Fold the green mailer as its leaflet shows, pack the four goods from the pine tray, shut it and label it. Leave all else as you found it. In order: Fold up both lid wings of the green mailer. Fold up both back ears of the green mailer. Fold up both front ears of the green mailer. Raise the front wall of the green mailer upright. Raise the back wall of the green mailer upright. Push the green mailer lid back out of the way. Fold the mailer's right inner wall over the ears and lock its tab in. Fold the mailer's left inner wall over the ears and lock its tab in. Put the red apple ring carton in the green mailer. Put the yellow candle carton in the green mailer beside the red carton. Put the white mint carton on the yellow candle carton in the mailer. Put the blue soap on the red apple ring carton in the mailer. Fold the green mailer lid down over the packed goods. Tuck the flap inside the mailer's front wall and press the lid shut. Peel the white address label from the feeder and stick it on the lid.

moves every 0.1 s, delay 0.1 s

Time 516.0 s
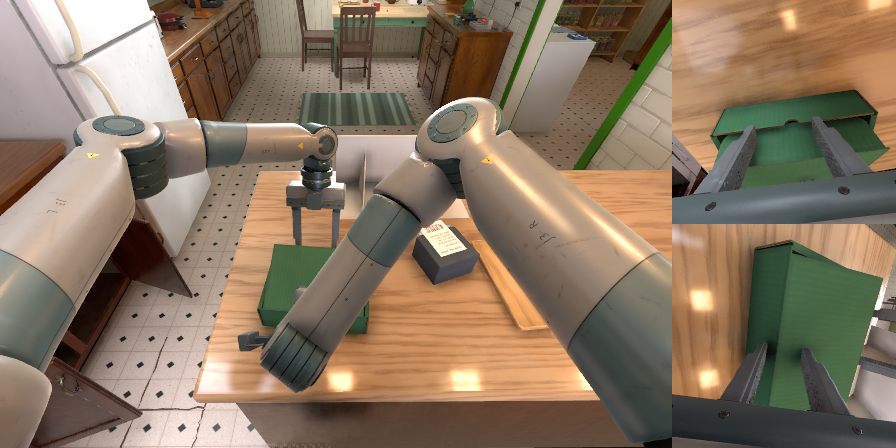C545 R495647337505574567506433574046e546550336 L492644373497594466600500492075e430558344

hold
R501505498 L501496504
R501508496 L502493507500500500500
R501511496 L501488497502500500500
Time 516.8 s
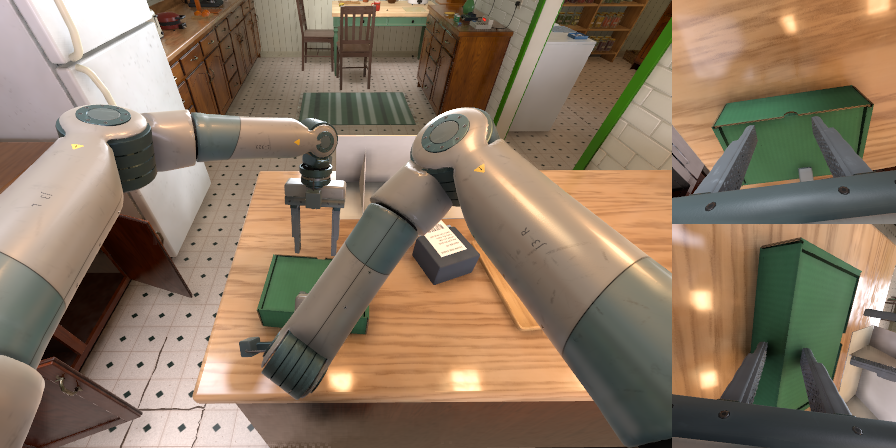C545 R495650337506573568507432573046e545553336 L492640368497596472600501492075e423553343

L500515490
L501517497
L501516499
L501510499
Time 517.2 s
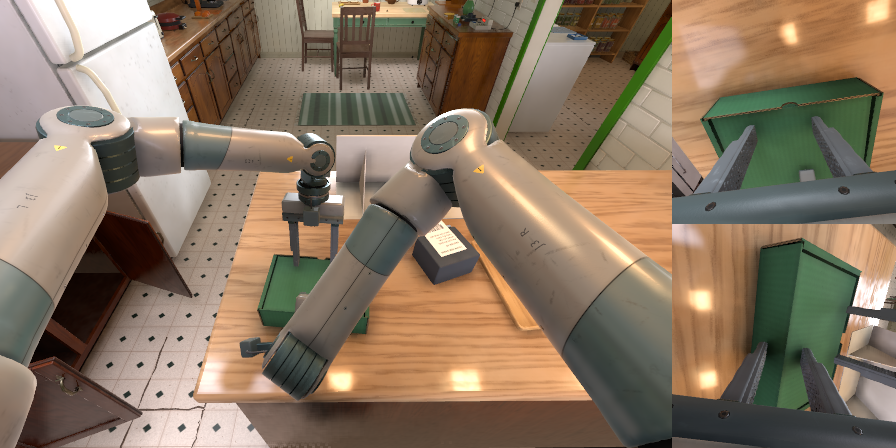C545 R495650337506573568507432573046e545553336 L492646365498597476600500492075e422555343

hold
hold
hold
R500487492490500501495 L501485500500500500467
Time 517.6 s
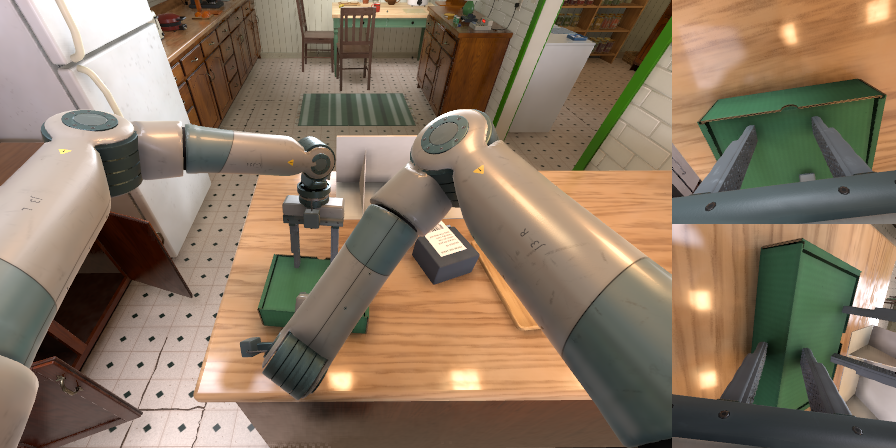C545 R496650338506573568507432573046e545553337 L492646365498597476600500492075e422556344

R500469487482500502500 L503463503500500499500
R500454484477499502500 L512450508503500493500
R500448483478501503500e543451499 L524454511507501486500
R499451487482512505500e531462497 L540477517511503475500
